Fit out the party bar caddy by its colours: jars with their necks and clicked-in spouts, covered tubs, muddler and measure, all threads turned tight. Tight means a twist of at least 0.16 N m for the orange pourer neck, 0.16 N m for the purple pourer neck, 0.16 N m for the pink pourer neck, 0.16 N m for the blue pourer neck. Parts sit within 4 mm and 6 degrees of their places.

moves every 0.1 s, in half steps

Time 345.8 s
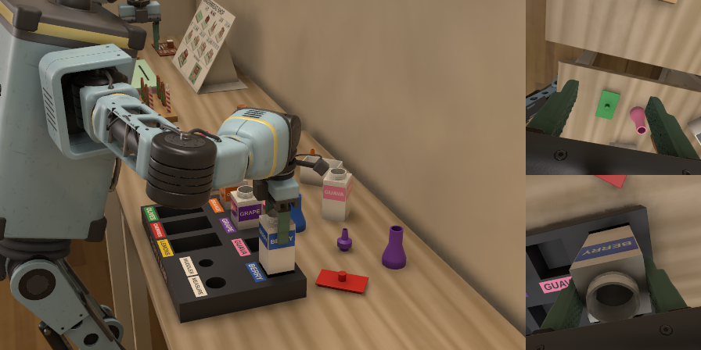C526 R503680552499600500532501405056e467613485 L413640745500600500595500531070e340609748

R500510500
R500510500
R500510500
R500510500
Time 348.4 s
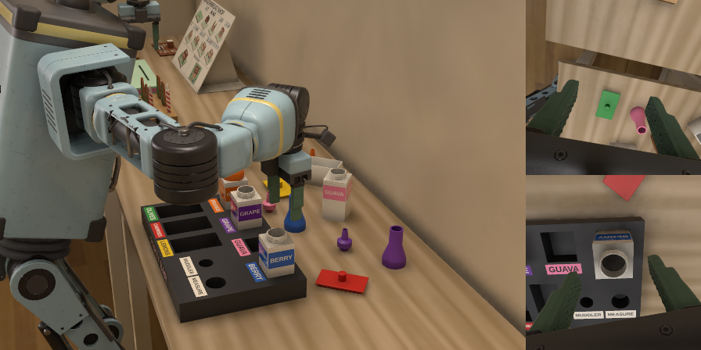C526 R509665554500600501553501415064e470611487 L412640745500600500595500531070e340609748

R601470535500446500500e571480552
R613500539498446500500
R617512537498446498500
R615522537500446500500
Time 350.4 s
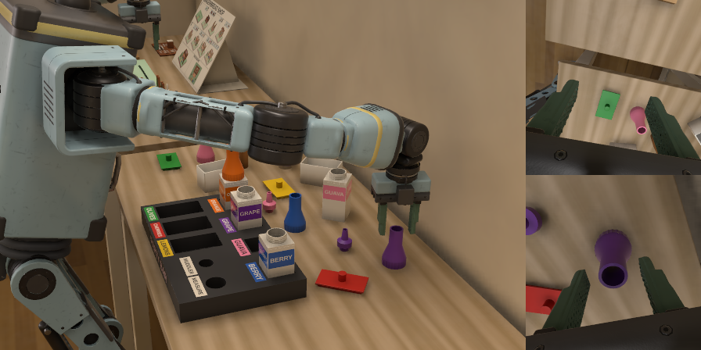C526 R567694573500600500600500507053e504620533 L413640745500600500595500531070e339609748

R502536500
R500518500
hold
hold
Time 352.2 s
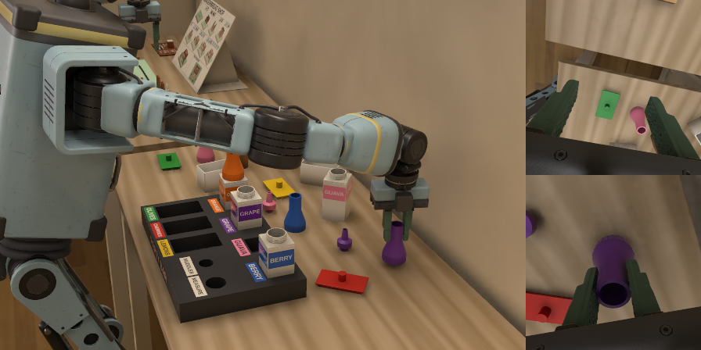C526 R567695573500600500600500508028e503620533 L413640745500600500595500531070e339609748

R444428518498472500500
R419436526500452500500
R401454533500436502500e481470451
R393462537498428502500
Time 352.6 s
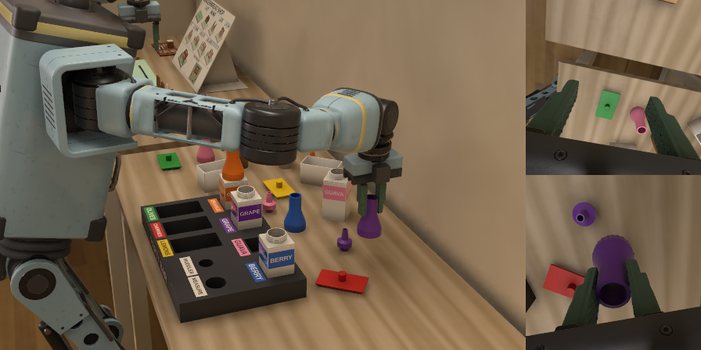C526 R550682579501600500592499540028e500613522 L412640745500600500595500531070e339609748

R391460539500426502500
R391458537500426502500
R391460537500426502500
R391460537498426502500
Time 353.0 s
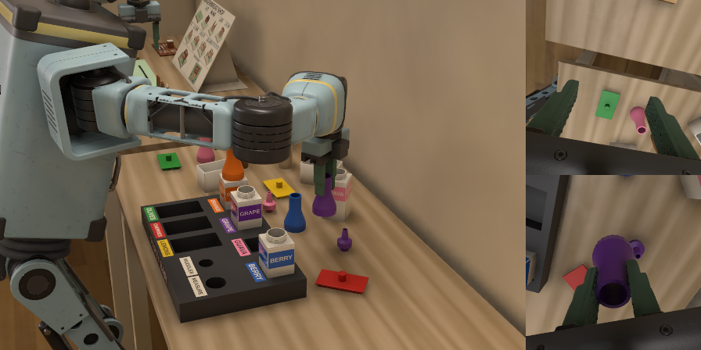C526 R527673587501600500557499582028e497609516 L412640745500600500595500531070e340609748

R393460537498426502500
R393460539500424502500e504480510
R391462539500426502500e509476520
R395464537498428502500
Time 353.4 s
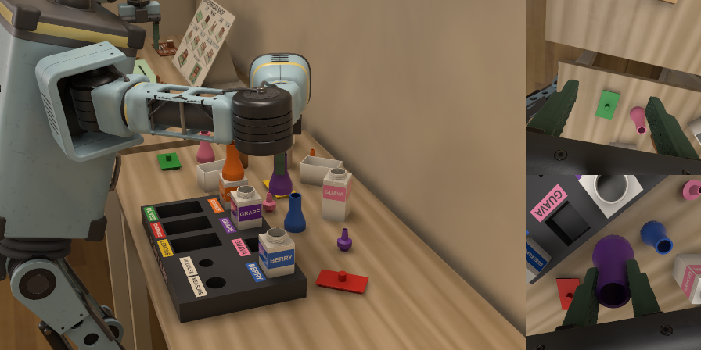C526 R503664595501600500505500600028e497605518 L412640745500600500595500531070e339609748

R403474535498434502500
R433496526500454502500
R462516513500476502500
R486518504
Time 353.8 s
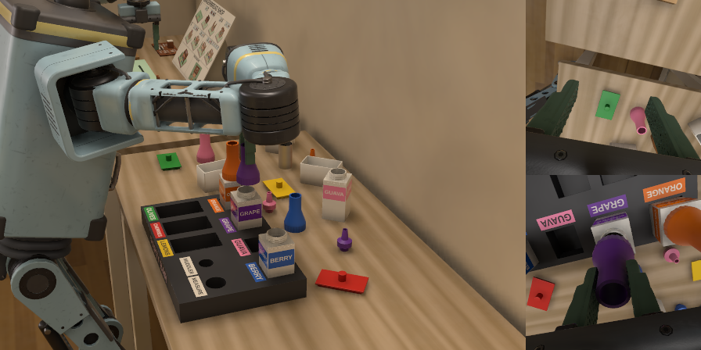C526 R488662600500600499470501595028e500605524 L412640745500600500595500531070e339609748

hold
hold
hold
R498502500
R496506500
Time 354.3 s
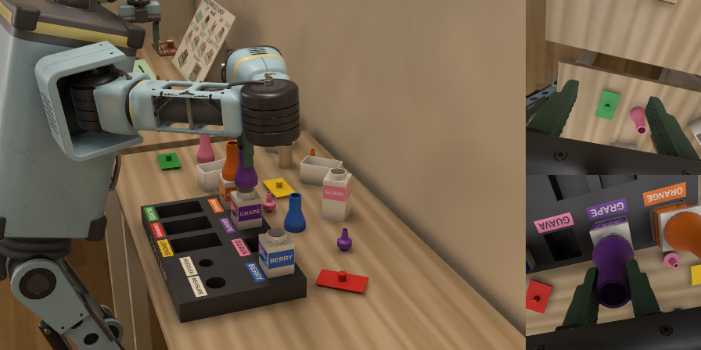C526 R487663600500600500469500595028e500605524 L412640745500600500595500531070e339609748

R496510500
R500510500
R500510500
R500510500
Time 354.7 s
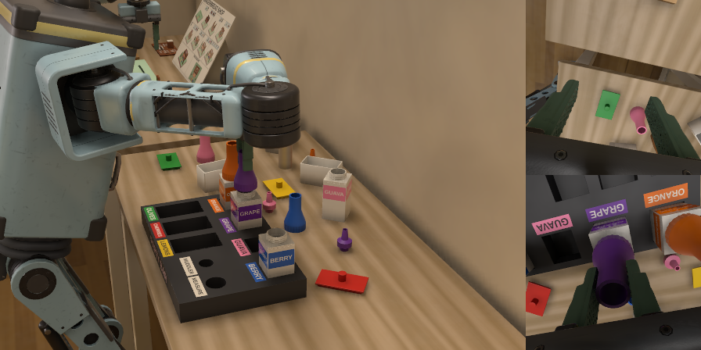C526 R487666600500600500469500595028e501606524 L412640745500600500595500531070e339609748

R500510500
R500508500
R500508500
R500510500
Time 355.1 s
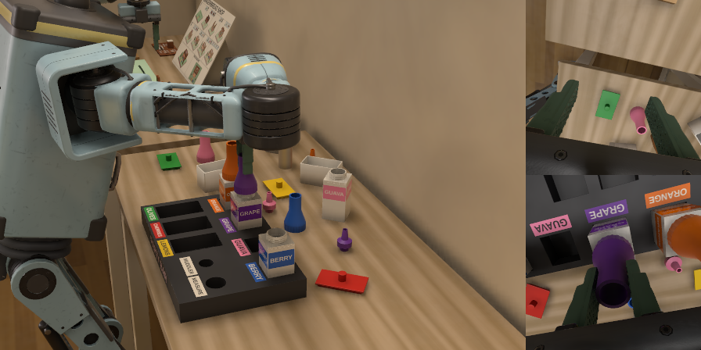C526 R487668600500600500469500595028e501607524 L412640745500600500595500531070e339609748

R500508500
hold
hold
R500502500502544500500e500496498
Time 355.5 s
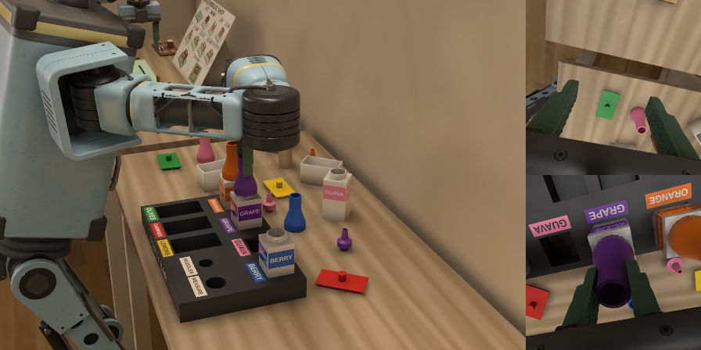C526 R487668600500600500473500596028e501608524 L412640745500600500595500531070e339609748

R500502500502588500500
R500502500502604500500
R500502500502604500500e498498500
R500502502500606500500
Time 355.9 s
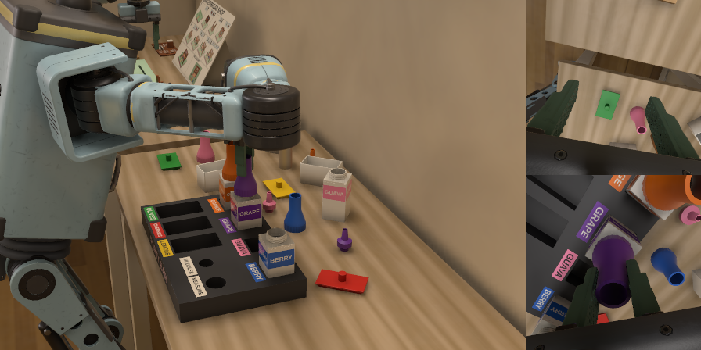C526 R487668600499600500539500592028e501607524 L412640745500600500595500531070e340609748

R500502502500606500500
R500502500502606500500
R500502500502606498500e498498498
R500502500500604500500
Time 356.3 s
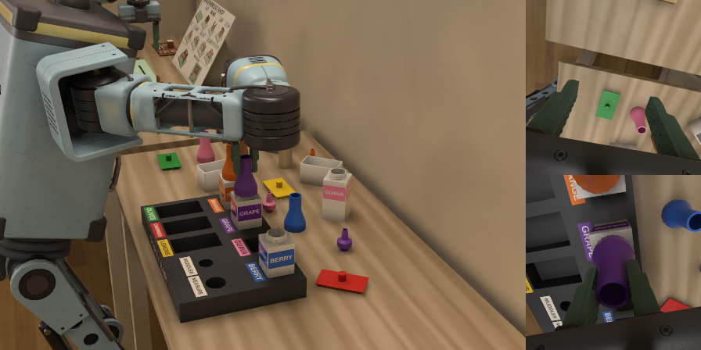C526 R487668600500600500596500527028e501607524 L412640745500600500595500531070e339609748

R500502500500604500500
R498502500502606500500
R498502500502606500500e498498500
R500502502500606500500
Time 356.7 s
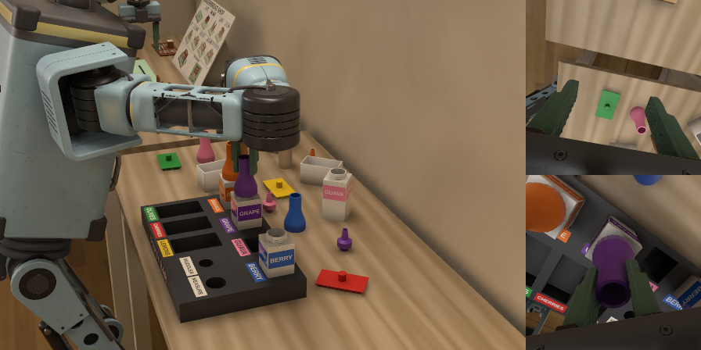C526 R487669600500600500587500450028e501607524 L413640745500600500595500531070e339609748

R500502502500606500500
R500502500502604500500
R500502500502604500500e500498498
R500502500502606500500
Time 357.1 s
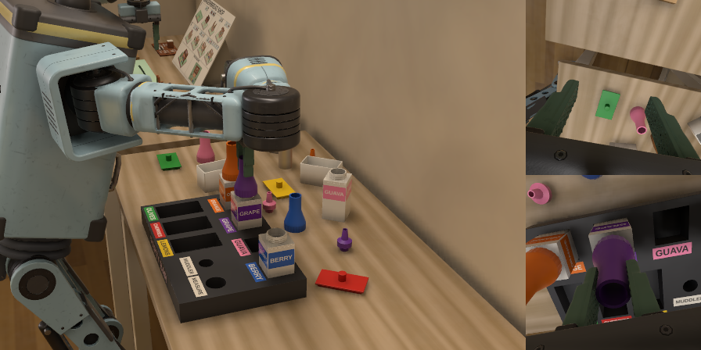C526 R487669600500600500526500403028e501608524 L412640744500600500595500531070e340609748

R498502502500606500500
R500502502500606500500
R500502500502604500500e498498500
R500502500502606500500
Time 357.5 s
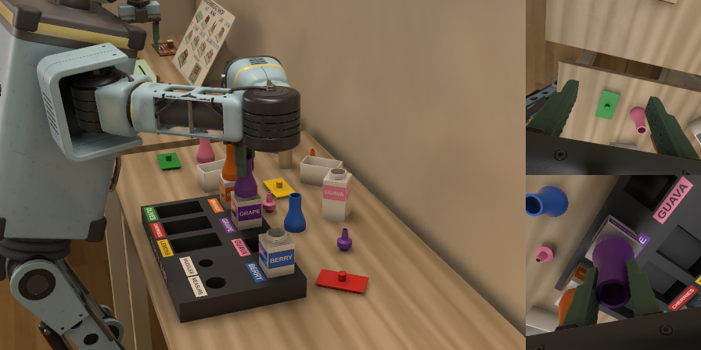C526 R487669600500600500449500414028e501608524 L412640745500600500595500531070e340609748

R500502500500598500510
R500502502500562500509
hold
R500500500502504500500
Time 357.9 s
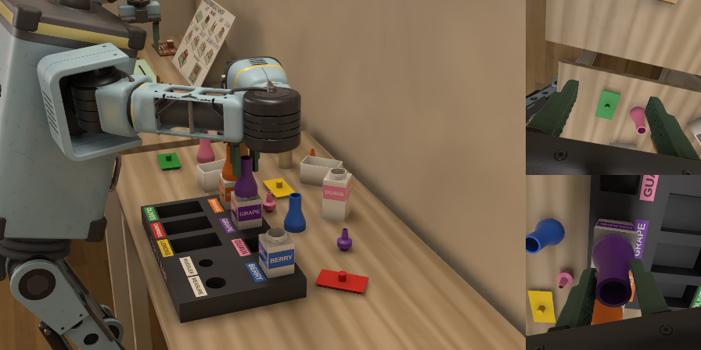C526 R487669600499600500421499439037e501608524 L412640745500600500595500531070e340609748

R500500500500492500500
R500500500500454500500e500494500
R500500500500412500500
R500500500500392500500
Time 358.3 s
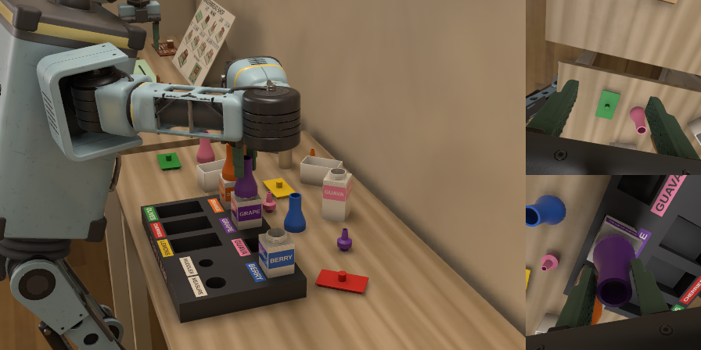C526 R487669600500600500455500411037e501608524 L412640745500600500595500531070e340609748

R500500500500390500500e500498500
R500500500500390500500
R500500500500390500500
R500500500498388500500e500498500
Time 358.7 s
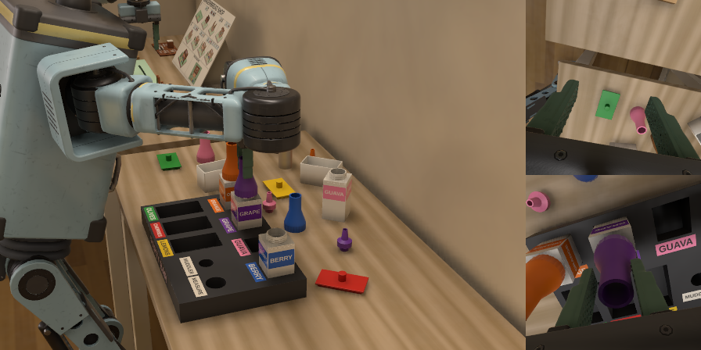C526 R487669600500600500536500407037e501608524 L412640745500600500595500531070e340609748

R500500498498388500500
R500500500500390500500
R500502500500390502500e500498498
R500498500500390500500
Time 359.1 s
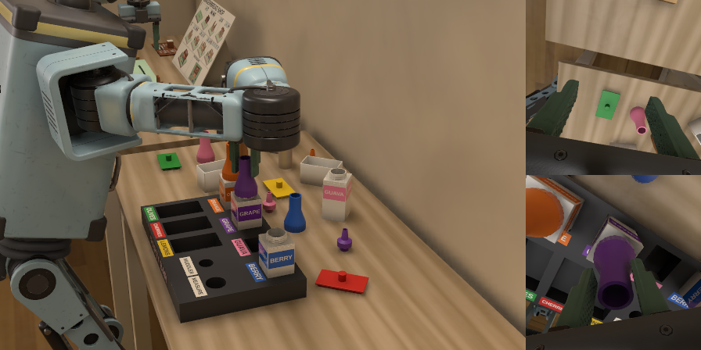C526 R487669600499600500593501464037e501608524 L413640745500600500595500531070e339609748

R500500500500388500500
R500500500500390500500
R500500500500390500500e500496500
R500500500500388500500
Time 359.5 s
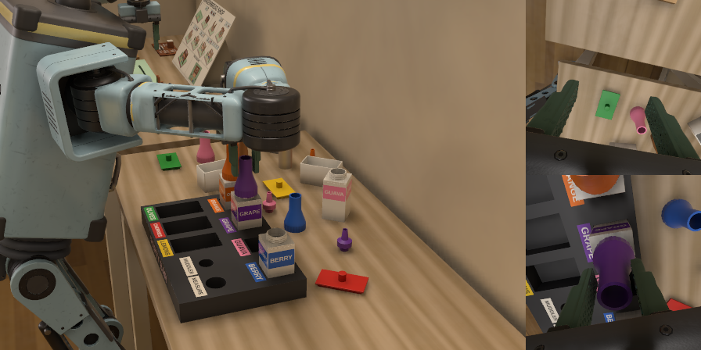C526 R487669600500600500590500544037e501608524 L413640745500600500595500531070e340609748

R500500500498388500500
R500500500498390500500e500498502
R500500500500390502500
R500500500500390502500
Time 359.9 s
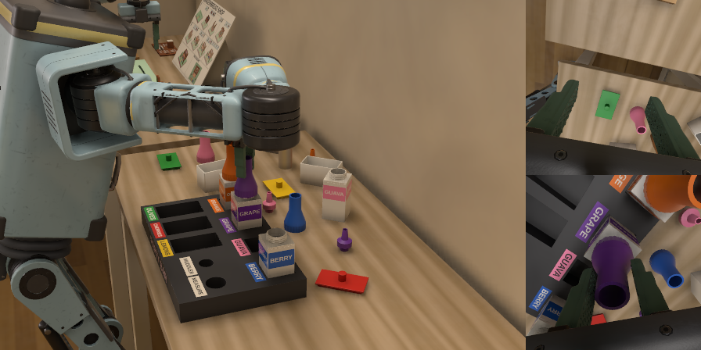C526 R487669600499600500527500596037e501607524 L412640745500600500595500531070e339609748

R500502500500390500500e500498502
R500500500500388500500
R500500500500396500500
R500500500500436500500
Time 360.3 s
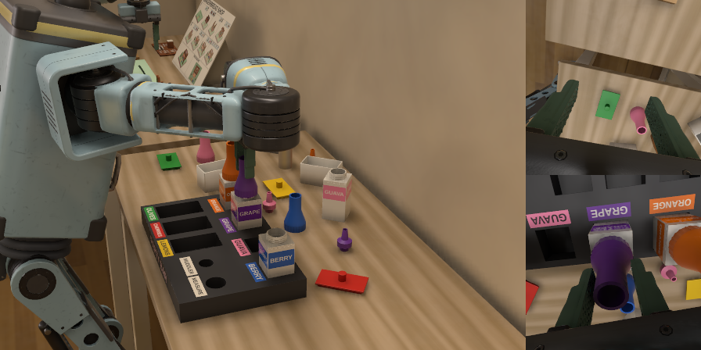C526 R487669600499600500452499588037e501608524 L412640745500600500595500531070e339609748

R500500500500478500500
R500500500500496500500
R500500500500500500488
hold
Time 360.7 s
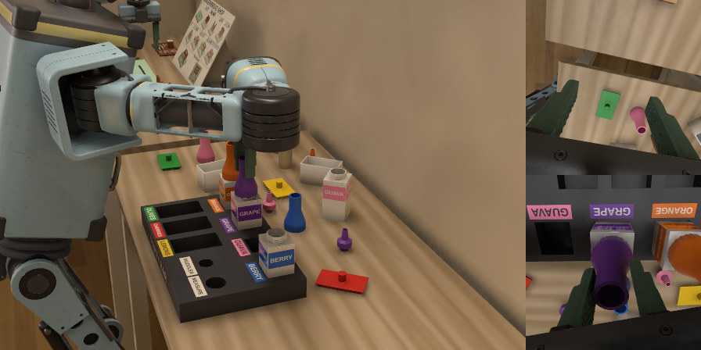C526 R487669600500600500449499586030e501608524 L412640745500600500595500531070e339609748

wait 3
R500500500500500500494
hold
hold
R500500500500542500500e500494502
R500500500500586500500
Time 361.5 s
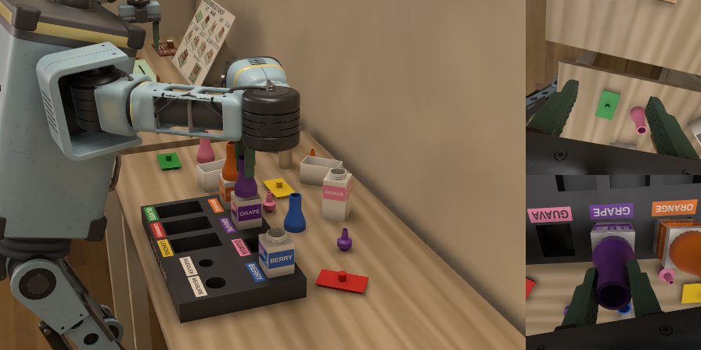C526 R487669600500600500460500592029e501607524 L412640745500600500595500531070e339609748

R500500502500600500500
R500500502500600500500
R500500500502602500500e498498500
R498500500502602500500
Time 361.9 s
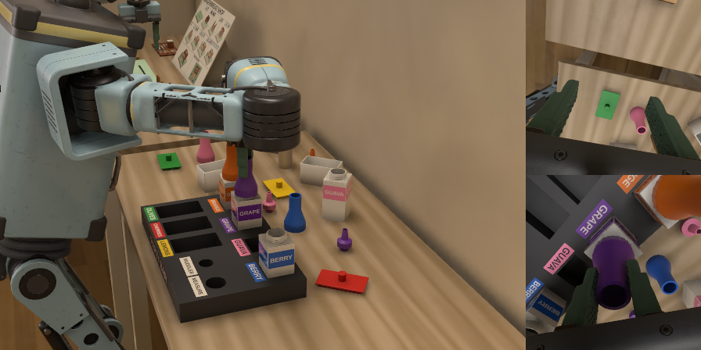C526 R487669600500600500534500594029e501608524 L413640745500600500595500531070e339609748

R498500500502602500500
R500500500500602500500e500500502
R500500500500602500500
R500500500502602500500
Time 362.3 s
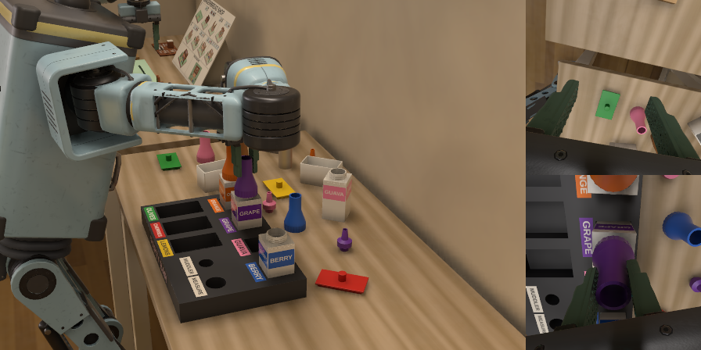C526 R487669600500600500590500544029e501608524 L413640745500600500595500531070e339609748

R498500500502602500500e500498500
R498500500500602500500
R500500502500602500500
R500500502500602500500
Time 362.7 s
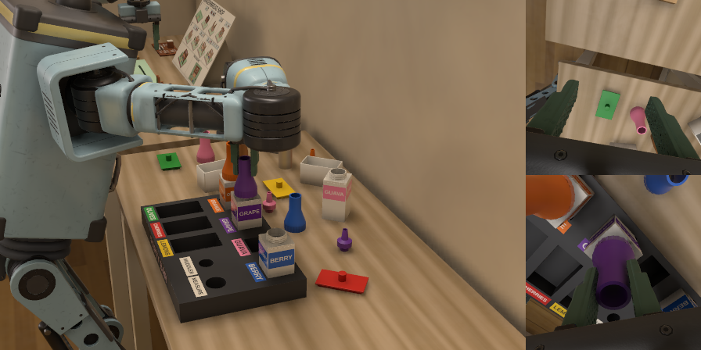C526 R487670600500600500595500469029e501608524 L413640745500600500595500531070e340609748

R500500500502602500500e498498498
R498500500502602500500
R500500500502602500500
R500502500500600500500e500500500
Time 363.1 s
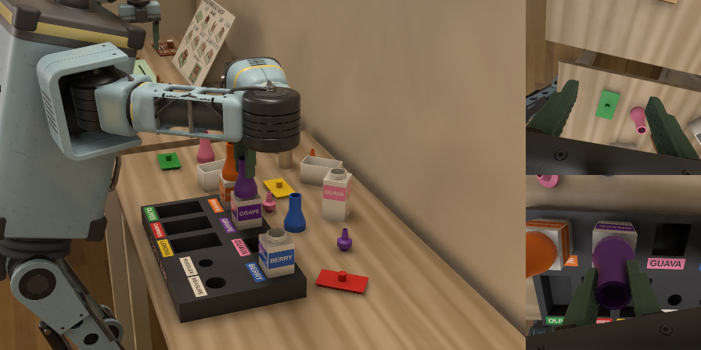C526 R487670600500600500547500412029e501608524 L412640745500600500595500531070e339609748

R500500502500602500500
R498500502502602500500
R498500500502602500500e500500498
R498500500502602500500
